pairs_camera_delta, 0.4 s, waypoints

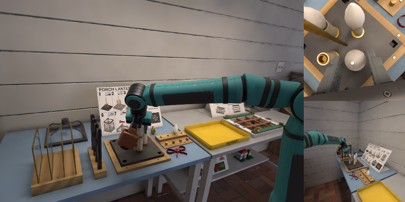R -55 142 847, 1 71 70, 99 10 -11, 41. Base. Camera 555, 7 -95 -31

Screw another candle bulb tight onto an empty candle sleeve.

position x=+2 y=-1 z=+0 rotation rx=+3.6 ry=-45.3 rz=-14.5 | base forward=+0 left=+0 turn_left=+0.0
